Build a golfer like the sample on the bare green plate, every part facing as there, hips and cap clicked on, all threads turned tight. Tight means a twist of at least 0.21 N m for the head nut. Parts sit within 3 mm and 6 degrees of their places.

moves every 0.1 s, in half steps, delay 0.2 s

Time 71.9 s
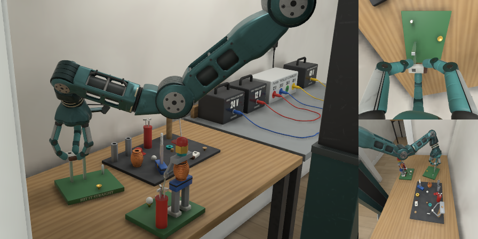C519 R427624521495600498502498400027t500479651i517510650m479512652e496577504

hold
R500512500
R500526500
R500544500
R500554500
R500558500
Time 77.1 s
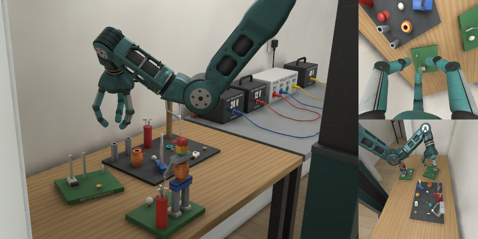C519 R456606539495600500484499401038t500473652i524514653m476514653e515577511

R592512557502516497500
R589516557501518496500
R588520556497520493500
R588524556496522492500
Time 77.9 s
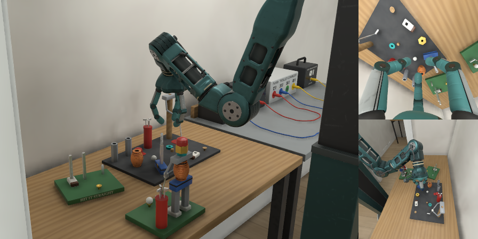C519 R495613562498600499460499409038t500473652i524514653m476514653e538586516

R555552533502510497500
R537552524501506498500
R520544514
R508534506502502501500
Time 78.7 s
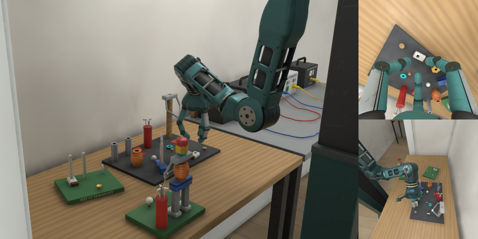C519 R513630574499600500449499414038t500473652i524514653m476514653e549589513

hold
hold
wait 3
R500512500501498498500
R500526500
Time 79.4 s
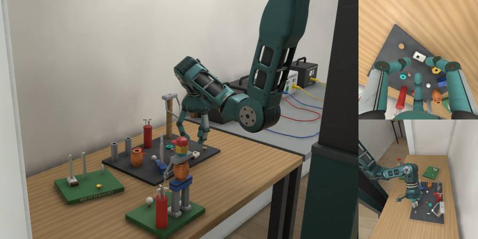C519 R513631573499600500449500414038t500473652i524514653m476514653e549589513

R501540498
R500548500
R500546500
R500536500t500503500i497498500m503498500
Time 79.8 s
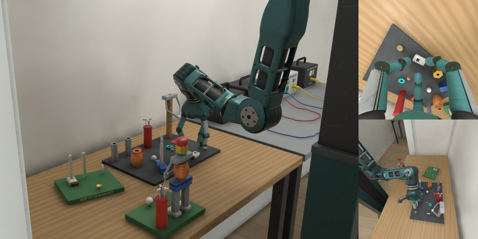C519 R513637573500600500450500413038t500473652i524514653m476514653e550589512

R500524500t500505500i495497500m505497500
R501514498t500505500
Rt500505500i495497500m505497500
R500502500t500501500i498499499m502499499
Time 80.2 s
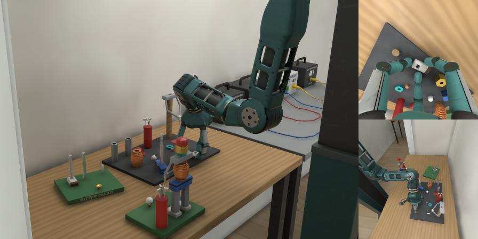C519 R513644574500600500450500413030t500477652i520512653m480512653e551589511

Rt500504498i494497497m506497497
Rt500506497i492495496m508495496
hold
hold
hold
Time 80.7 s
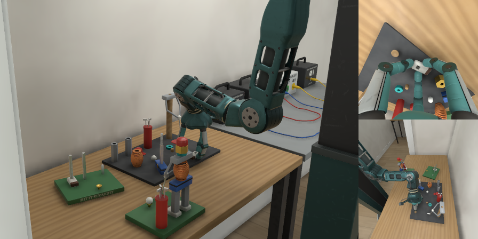C519 R513644573500600500450500413024t500480652i517510652m482510652e551589511

R500498500
R500490500
R500480500
R500476500
R500478500
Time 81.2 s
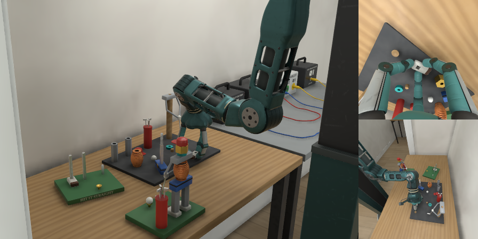C519 R513643573500600500450500413023t500480651i517510652m483510652e551589511

R500486500
hold
hold
hold
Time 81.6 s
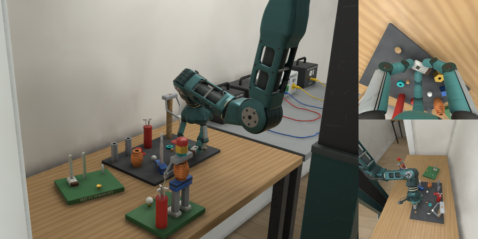C519 R513639573500600500450500413023t500480651i517510652m483510652e550589512

hold
R500486500
R498470499500498500500
R489448495500494500500
R476434486500490500500
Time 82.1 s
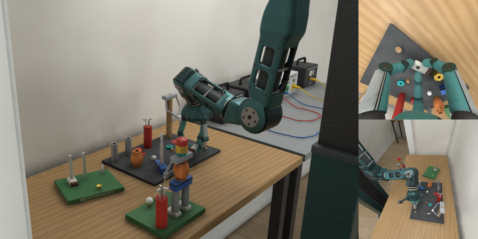C519 R513637573500600500450500413023t500480651i517510652m483510652e550589512

R457426475500484500500
R439428465500478500500t500505498i492495496m508495496
R425438457498474499500t500506498i491495496m509495496
R418448453500472500500t500507497i490494495m510494495
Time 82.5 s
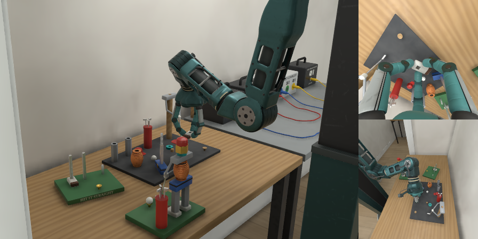C519 R506623570500600501458501409023t500480651i517510652m483510652e548588513

R413458449500468500500
R412466448499468502500
R410472447499468502500
R408478446500466500500
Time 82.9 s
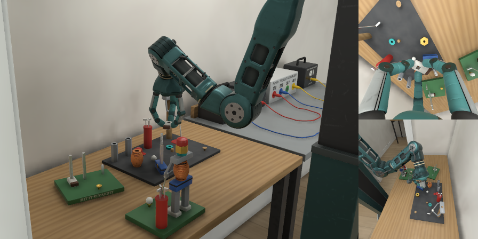C519 R489613559500600501479501402022t500481651i517510652m483510652e538586515

R407482448500466500500
R407484448499466502500
R406488446499466502500
R407492445502466501500
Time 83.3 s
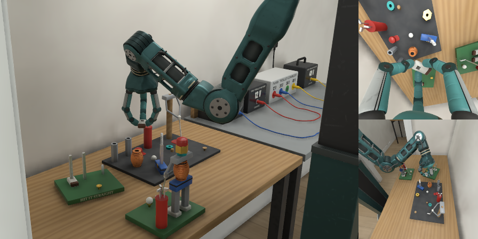C519 R469608548500600502503502400022t500481651i517510652m483510652e527583514

R407496445502466501500
R408498446500466503500
R415502451499470502500
R425506457499474502500
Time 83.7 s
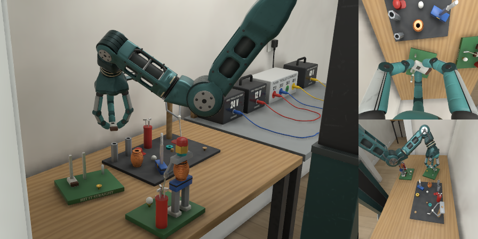C519 R449607537500600502528502404022t500481651i517510652m483510652e515578510

R441510466499478502500
R457512475500482503500
R474520484502490501500
R490528493
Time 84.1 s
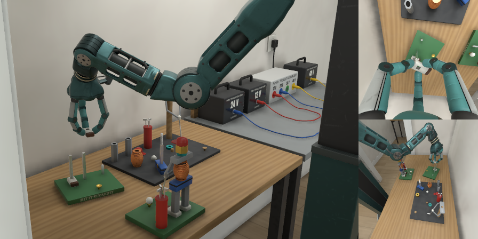C519 R435609528500600502545502411022t500481651i517510652m483510652e506572507

R498532499499500502500
R500530503
R500524503
R500514500
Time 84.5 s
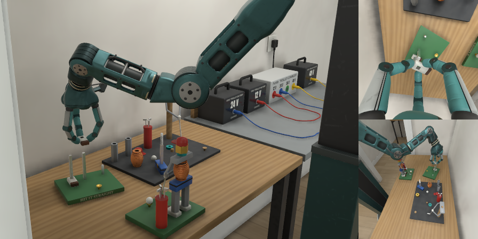C519 R432614527499600502548502412022t500481651i517510652m483510652e505571506

R500506500
hold
hold
hold
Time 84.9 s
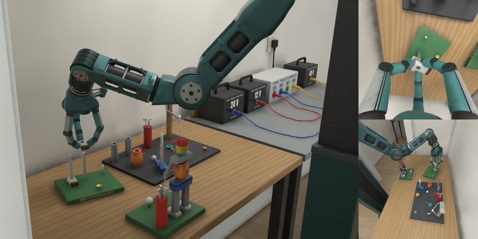C519 R432617527499600502548502412022t500481651i517510652m483510652e506572506

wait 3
R503512500500498500500
R503522502500496500500
R503526502500496500500
R500522500
R500518500
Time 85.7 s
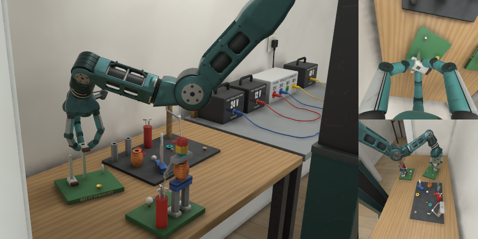C519 R432619527499600502549502413022t500481651i517510652m483510652e507572507

R500512500
hold
hold
hold
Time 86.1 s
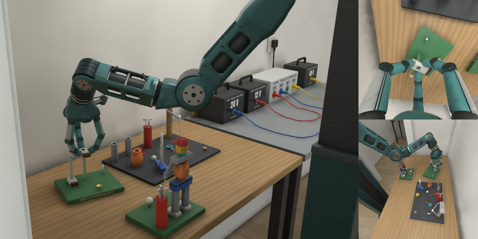C519 R432623527499600502550502413022t500481651i517510652m483510652e508573507

hold
Rt500505498i489495495m511495495
Ri489495495
Ri489495495m511495495
Ri489495495m511495495
R500502500i489495495m511495495
R500510500i489495495m511495495
R500522500i489496495m511495495
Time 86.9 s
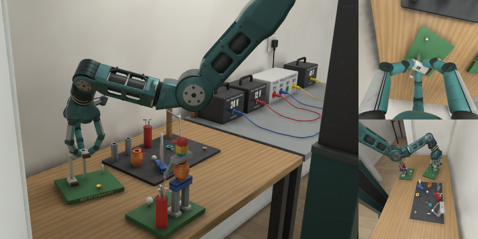C519 R432623527499600502550503413022t500481651i517510652m483510652e508573507

R500538500i489496495m511495495
R502552501i489496495m511495495
R502554501i489496495m511495495
R502548501i489496495m511495495
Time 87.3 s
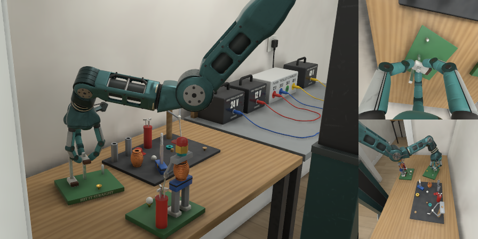C519 R432630527499600502550502413022t500481651i517510652m483510652e508573507

R500538500i489496495m511495495
R500528500t500504499i492497497m508496497
R500516500t500501500i497499499m503499499
R500510500t500499500i501500500m499500500
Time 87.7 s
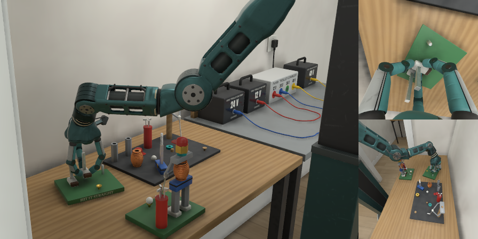C519 R432639527499600502550502413022t500481651i517510652m483510652e507573507

hold
Rt500498500i501501500m499501500
hold
Rt500499500
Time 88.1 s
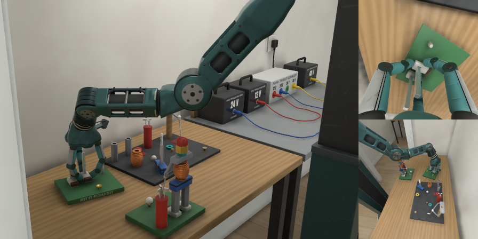C519 R432641527499600502550502413025t500480651i518511652m481511652e507572507

Ri501501500
Rt500499500m499501500
Rt500498501i502501500
Rt500498501
Rm499501500
Rt500499500
R500498500
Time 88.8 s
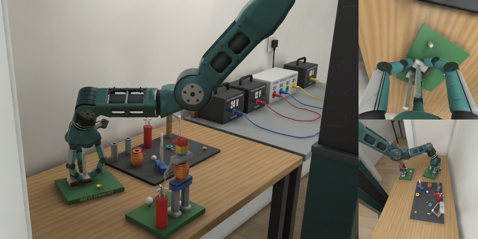C519 R432641527499600502550502413030t500477652i521512652m480512652e507572507

R500486500
R500472500
R502454501
R502438501
R500430500
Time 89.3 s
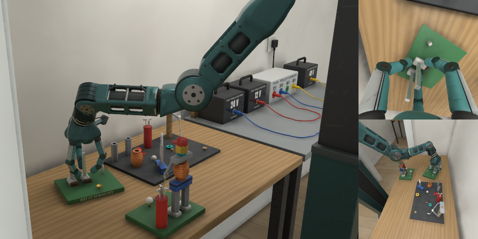C519 R432637527498600502550503413031t500476652i521512652m479512652e508573507

R500432500
R501446506500498500500
R507458515500496497500
R518470537500488497500
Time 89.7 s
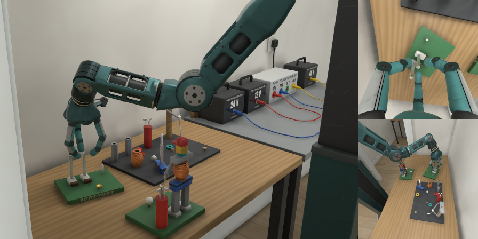C519 R433623527498600502550503413031t500476652i521512652m479512652e508573507

R528478561498482499500
R539492581498476499500
R544500591498472499500
R545512592498472499500
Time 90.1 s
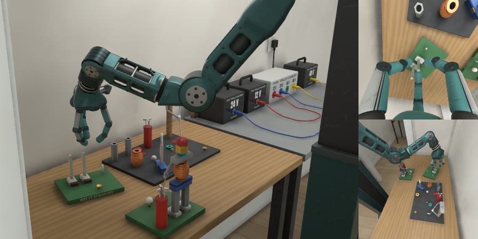C519 R437617536499600501558502419031t500476652i521512652m479512652e510574510

R543520586498474499500
R534530570500480500500
R525536552500484500500
R515536530
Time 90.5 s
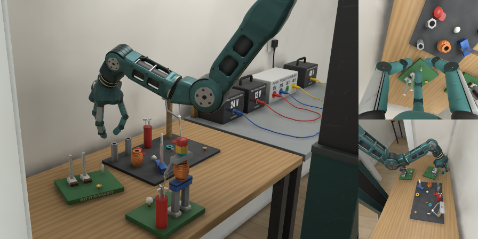C519 R446620555500600500573500432031t500476652i521512652m479512652e518578519

R507530515500496500500
R502520504
R500514500
R500506500
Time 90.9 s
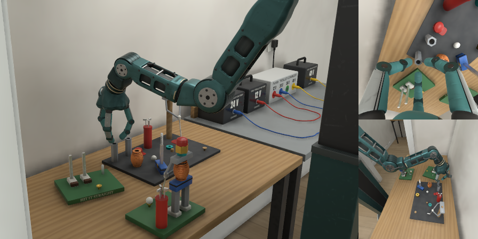C519 R449627561500600500577500436031t500476652i521512652m479512652e521579521

hold
hold
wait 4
R500510500
R500522500501498498500
